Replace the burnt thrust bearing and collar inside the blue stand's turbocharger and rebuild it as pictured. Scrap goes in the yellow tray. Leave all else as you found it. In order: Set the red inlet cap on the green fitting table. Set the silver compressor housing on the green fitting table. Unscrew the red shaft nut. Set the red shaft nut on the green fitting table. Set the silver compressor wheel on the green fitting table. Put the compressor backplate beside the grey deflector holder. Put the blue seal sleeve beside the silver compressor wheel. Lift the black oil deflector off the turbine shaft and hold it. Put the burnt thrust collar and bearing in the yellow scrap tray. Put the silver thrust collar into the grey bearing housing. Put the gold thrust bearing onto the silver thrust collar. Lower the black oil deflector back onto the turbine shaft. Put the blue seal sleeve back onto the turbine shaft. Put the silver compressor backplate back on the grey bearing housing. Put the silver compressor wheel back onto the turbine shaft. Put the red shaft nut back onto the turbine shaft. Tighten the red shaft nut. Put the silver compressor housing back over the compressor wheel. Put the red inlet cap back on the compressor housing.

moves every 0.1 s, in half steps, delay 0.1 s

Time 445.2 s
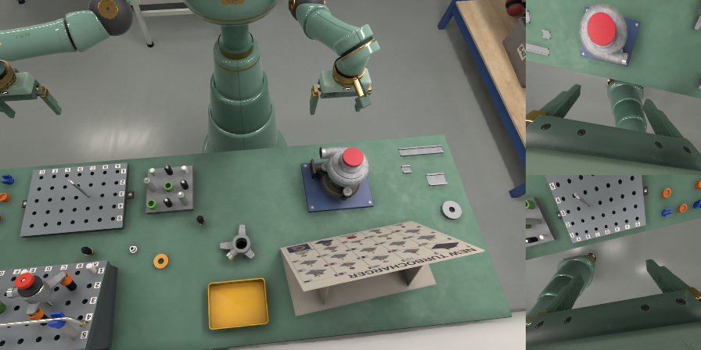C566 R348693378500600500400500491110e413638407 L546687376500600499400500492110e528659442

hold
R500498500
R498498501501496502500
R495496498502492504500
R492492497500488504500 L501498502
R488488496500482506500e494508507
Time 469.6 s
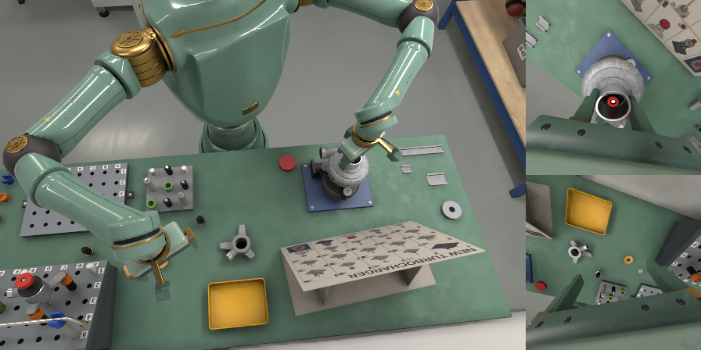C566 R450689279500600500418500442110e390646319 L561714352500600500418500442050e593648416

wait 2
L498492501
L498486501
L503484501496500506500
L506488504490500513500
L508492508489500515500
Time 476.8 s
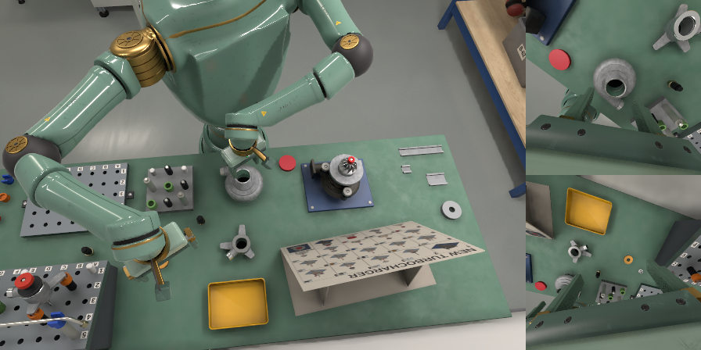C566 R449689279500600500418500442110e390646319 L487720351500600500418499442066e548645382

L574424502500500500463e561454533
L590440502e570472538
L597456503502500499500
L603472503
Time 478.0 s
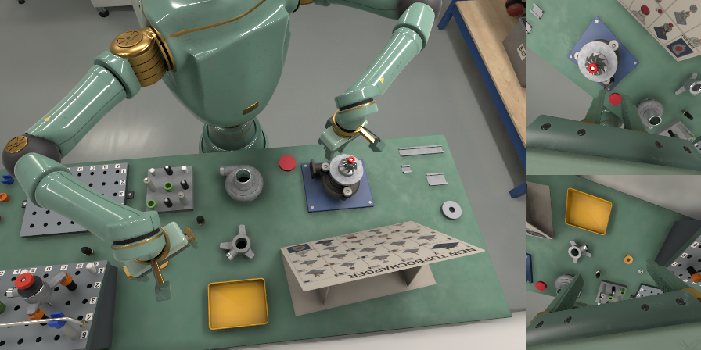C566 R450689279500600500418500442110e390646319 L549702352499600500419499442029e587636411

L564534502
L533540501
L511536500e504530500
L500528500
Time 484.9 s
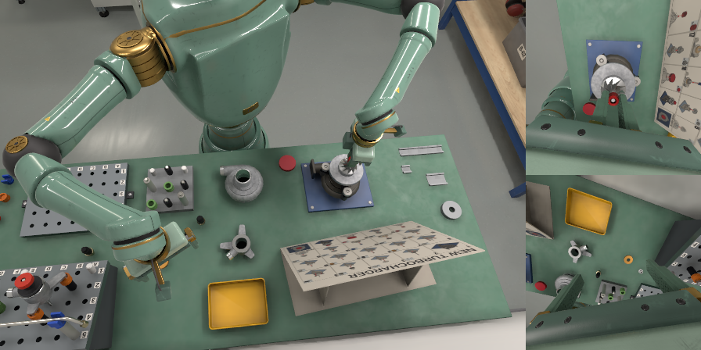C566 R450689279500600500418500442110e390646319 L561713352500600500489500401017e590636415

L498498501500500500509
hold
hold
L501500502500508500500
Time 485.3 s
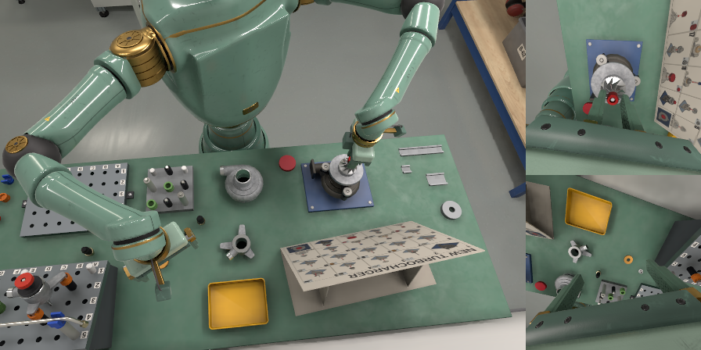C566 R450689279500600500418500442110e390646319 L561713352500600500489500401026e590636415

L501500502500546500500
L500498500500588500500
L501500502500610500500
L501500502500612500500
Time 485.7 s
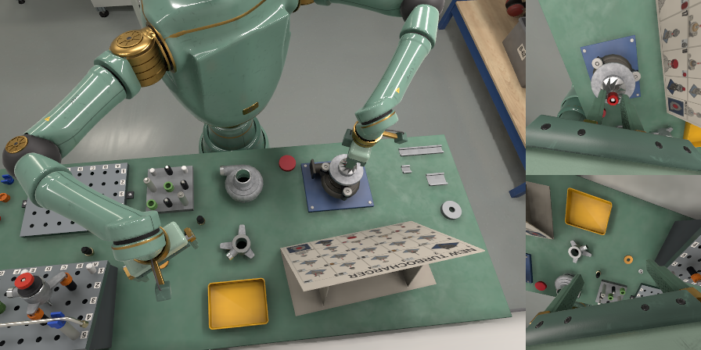C566 R450689279500600500418500442110e390646319 L561713352500600500457500410026e591639415

L499500503500612500500
L500500500498614501500
L500500500501614502500
L501500502500614500500
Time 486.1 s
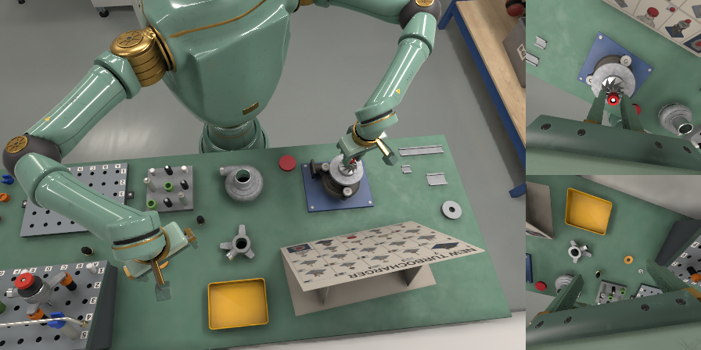C566 R449689279500600500418500442110e390646319 L561713352500600500404500472026e592646416

L498500501500614500500
L498500501500612500500
L498500501500612500500
L501500502500614500500
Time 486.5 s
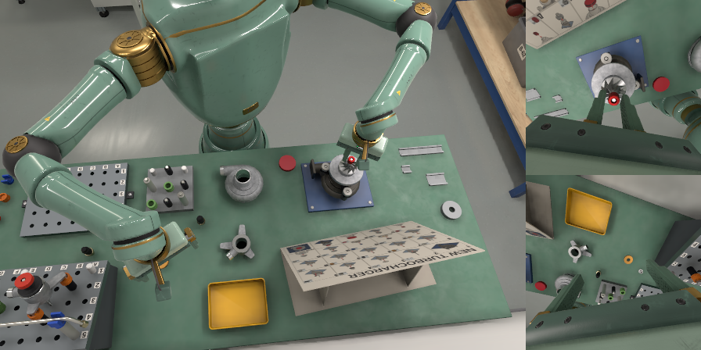C566 R450689279500600500418500442110e390646319 L561713352500600500415500552026e593652417

L501500502500614500500
L500500500500614500500
L498498501498612501500
L498498501499614503500
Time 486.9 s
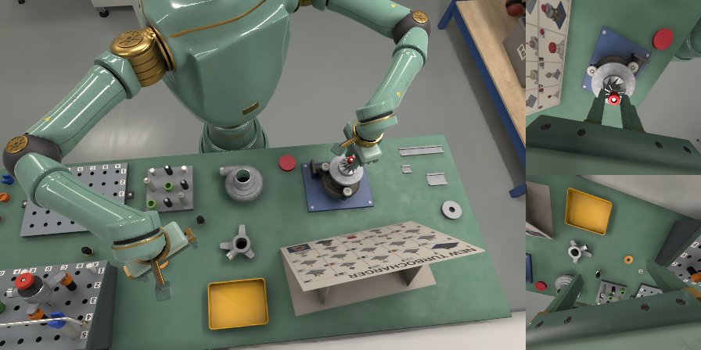C566 R450689279500600500418500442110e390646319 L561713352500600500492500600026e593660417

L501500502500614500500
L501500502500614500500e493536499
L500500500500612500500
L500500500500612500500
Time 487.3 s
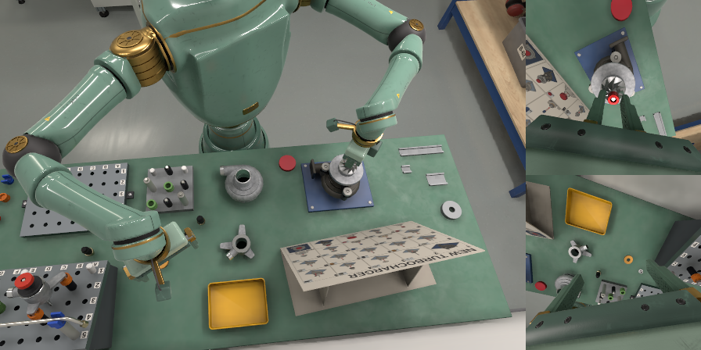C566 R450689279500600500418500442110e390646319 L561713352500600500562500579026e592665417

L498500501498612501500
L498500501498612501500
L500500500500612500500
L500500500500612500500e486536497
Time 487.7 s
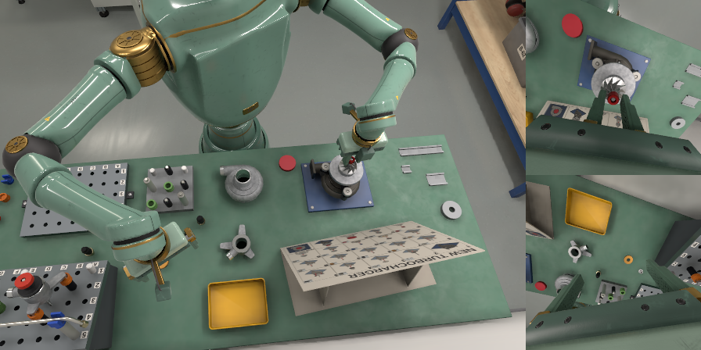C566 R450689279500600500418500442110e390646319 L561713352500600500600500508026e590672417

L499500503500614500500
L499500503500606500500
L500498500500566500500
L500500500500524500500
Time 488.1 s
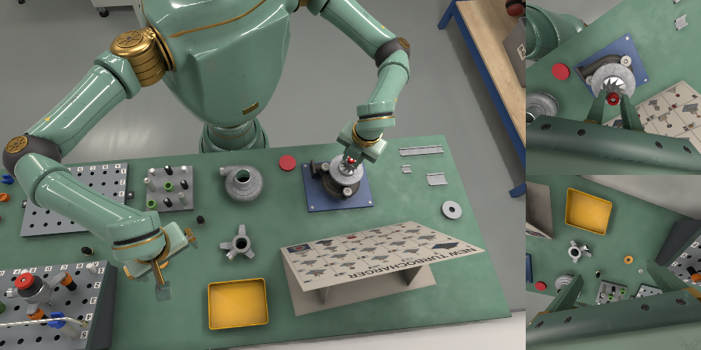C566 R450689279500600500418500442110e390646319 L561713352500600500574500433026e587679416

L500500500500504500500
L501500502500500500482
hold
hold
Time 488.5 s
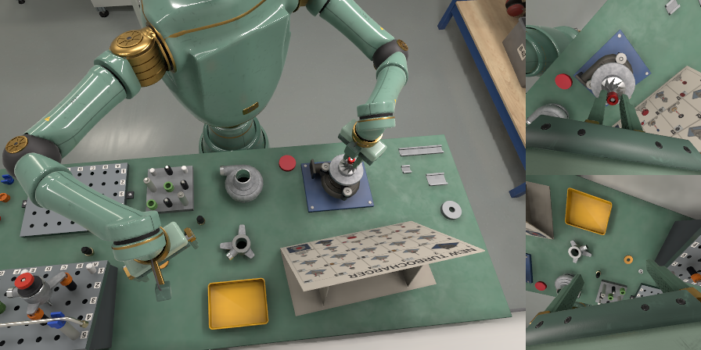C566 R450689279500600500418500442110e390646319 L561713352500600500566500425018e587679416

hold
L498498501500492500500
L498498501500454500500
L500498500500412500500e512478502
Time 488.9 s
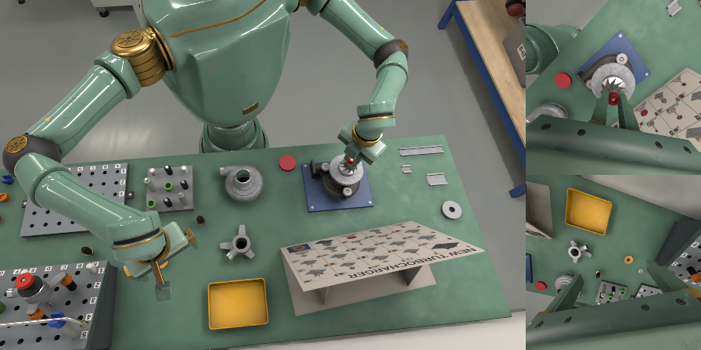C566 R450689279500600500418500442110e390646319 L561713352500600500570500429018e587679416

L501498502500390500500
L501498502500386500500
L500498500500386500500
L500498500500386500500
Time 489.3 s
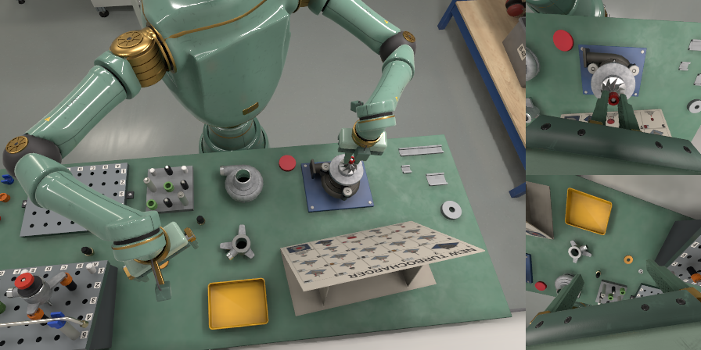C566 R450689279500600500418500442110e390646319 L561713352500600500600500501018e590673417

L500498500500388500500e507472501
L501498502500388500500
L501498502500388500500
L500498500502386499500
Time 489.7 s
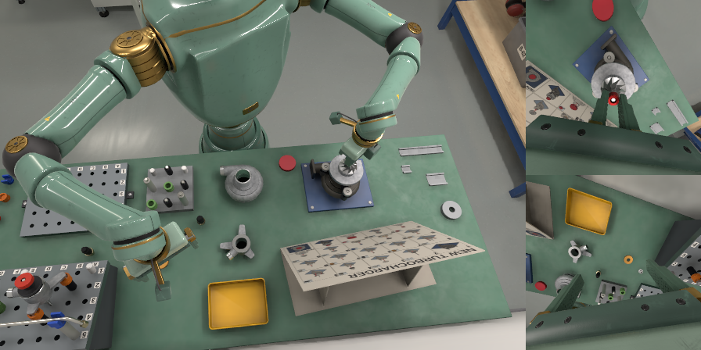C566 R450689279500600500418500442110e390646319 L561713352500600500567500574018e592667417

L500498500502386499500
L498498501501386497500
L499498503499388498500
L501498502500388500500e502476499
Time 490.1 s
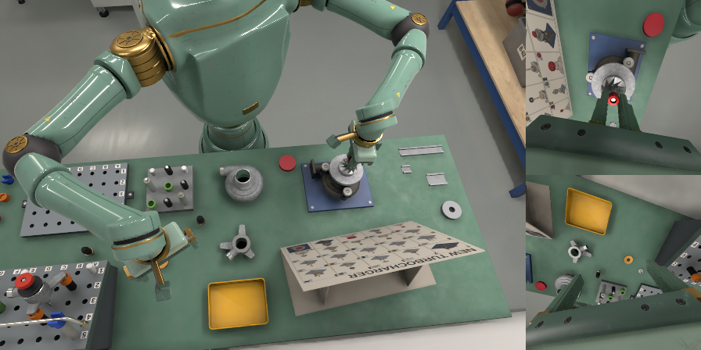C566 R450689279500600500418500442110e390646319 L561713352500600500489500599018e593659417

L500498500500388500500
L500498500502386499500
L500498500502386499500
L500498500500386500500
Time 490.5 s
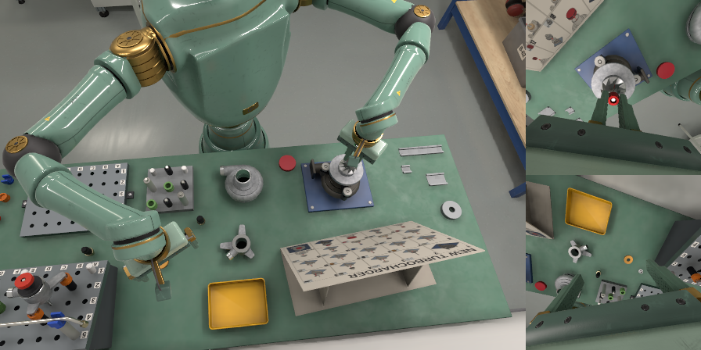C566 R450689279500600500418500442110e390646319 L561713352500600500419500558018e593654417

L500498500499386498500
L500498500500386500500
L500498500500388500500
L500498500500388500500
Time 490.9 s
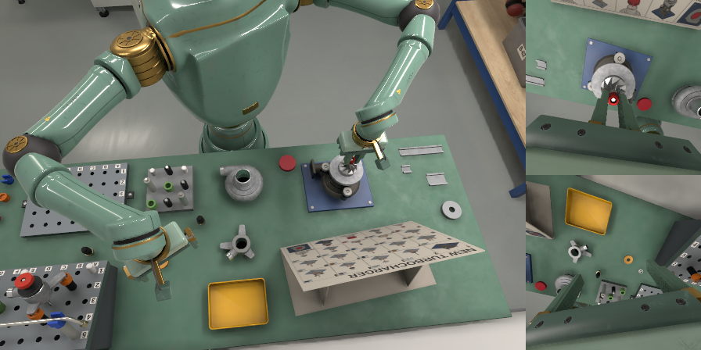C566 R449689279500600500418500442110e390646319 L561713352500600500402500479018e592647416

L500498500500386500500
L500498500500386500500
L500498500499386498500
L500498500499396498500
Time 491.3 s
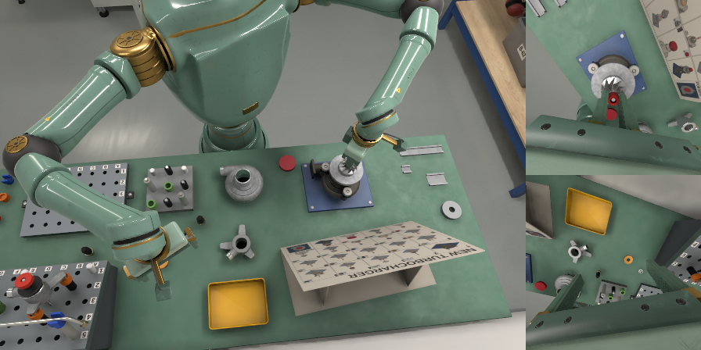C566 R449689279500600500418500442110e390646319 L561713352500600500451500413018e591640416

L501498502500434500500
L501498502500474500500
hold
hold
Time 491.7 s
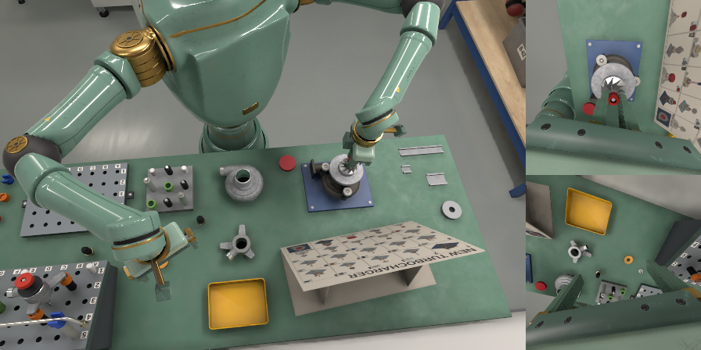C566 R450689279500600500418500442110e390646319 L561713352500600500489500401018e590636415

L500498500500502500510
L500498500500502500508
hold
hold
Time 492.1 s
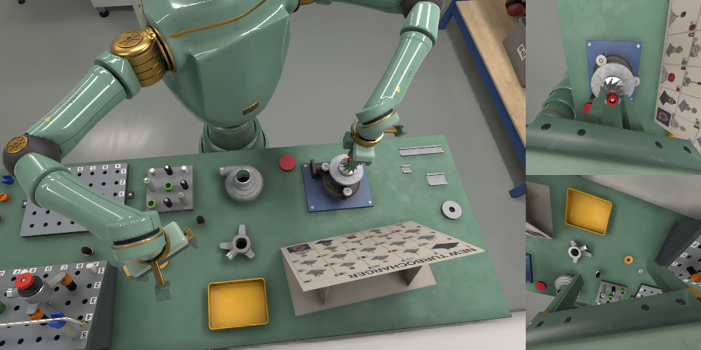C566 R450689279500600500418500442110e390646319 L561713352500600500488500401026e590636415

L498498501500508500500
L499498503500546500500
L499500503500588500500
L501500502500608500500
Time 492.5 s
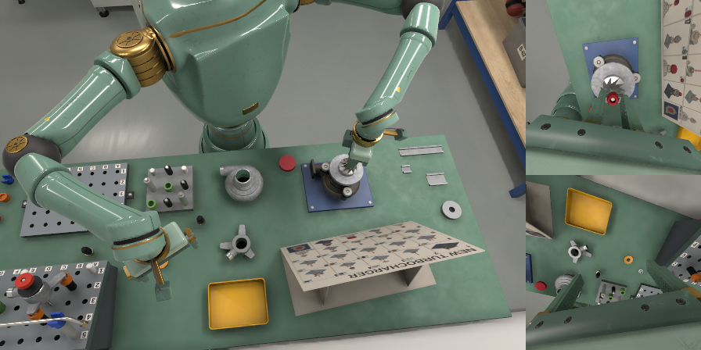C566 R449689279500600500418500442110e390646319 L561712352500600500466500406026e590637415

L500500500500614500500
L500500500500612500500
L500500500500612500500
L501500502500614500500
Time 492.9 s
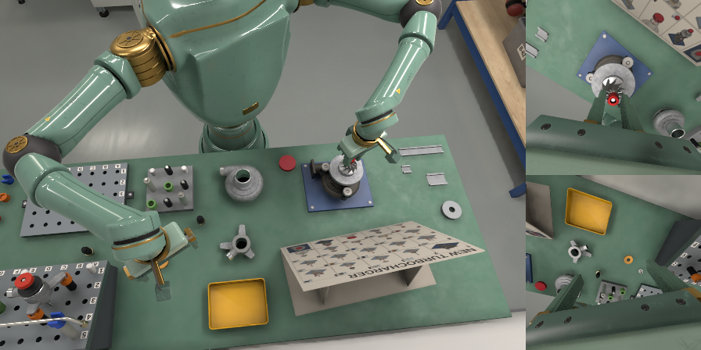C566 R450689279500600500418500442110e390646319 L561712352500600500404500471026e592645416

L499500503501614502500
L498500501501614502500
L500500500498614501500
L500500500498612501500
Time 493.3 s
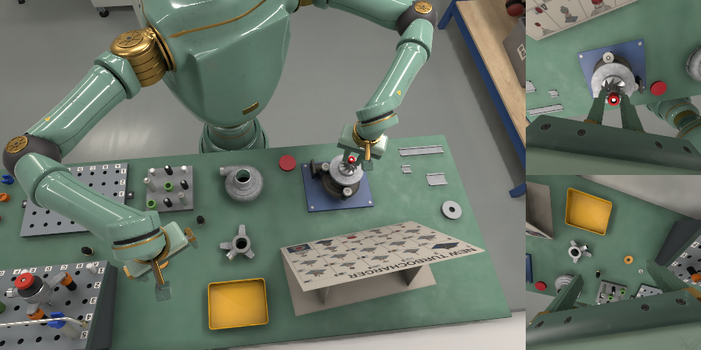C566 R450689279500600500418500442110e390646319 L561713352500600501410499543026e593651416

L499500503500614500500
L499500503500614500500
L500498500500612500500
L500498500500612500500
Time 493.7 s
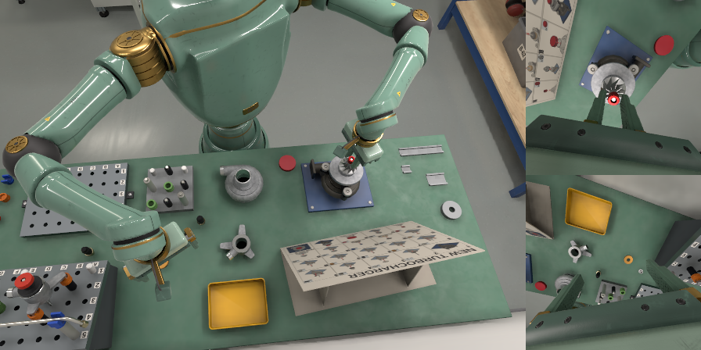C566 R450689279500600500418500442110e390646319 L561713352500600500472500596026e593657417

L498500501498614501500
L498500501498614501500
L501500502500612500500e494536500
L500500500500614500500
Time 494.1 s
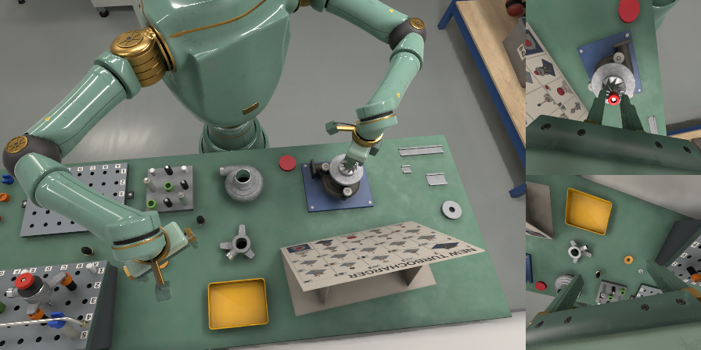C566 R450689279500600500418500442110e390646319 L561712352500600500552500585026e592663417

L500500500500614500500
L501500502498612501500
L499500503498612501500
L498500501500614500500
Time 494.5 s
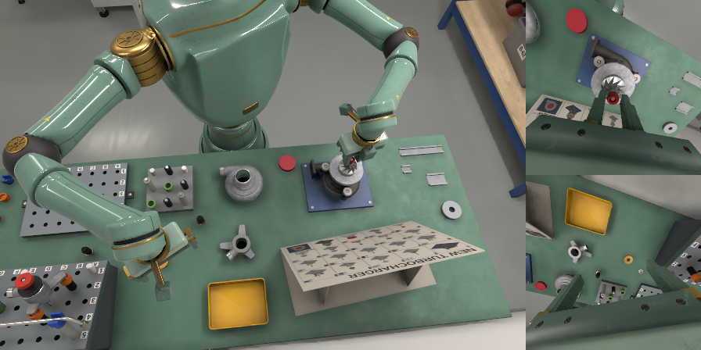C566 R450689279500600500418500442110e390646319 L561713352500600500598500518026e591670417

L498498501500614500500e485536495
L500500500500612500500
L500500500500604500500
L500500500500566500500
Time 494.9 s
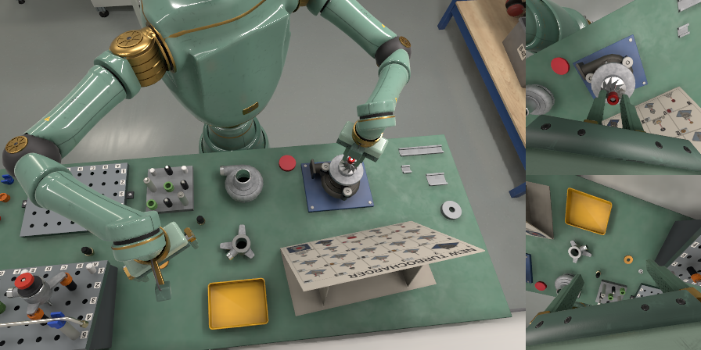C566 R450689279500600500418500442110e390646319 L561713352500600500580500439026e588677416

L501500502500524500500
hold
L498498501500500500482
L498498501
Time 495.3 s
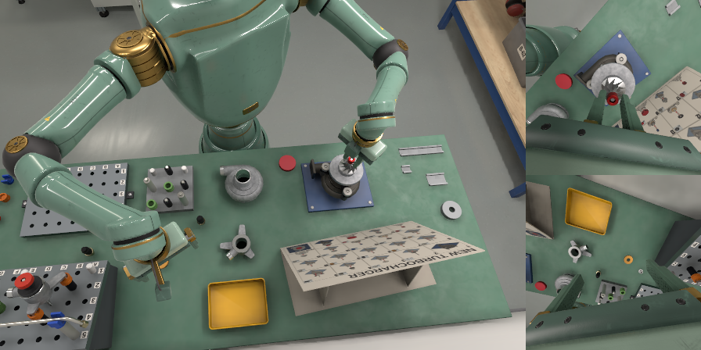C566 R450689279500600500418500442110e390646319 L561713352500600500566500425025e587679416

hold
hold
L501498502500492500500
L501498502500454500500
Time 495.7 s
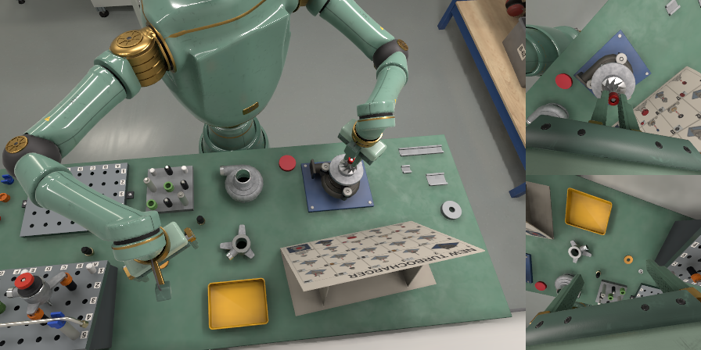C566 R450689279500600500418500442110e390646319 L561713352500600500566500425018e587679416

L500498500500412500500
L500498500500390500500e513472501
L500498500500386500500
L500498500500386500500
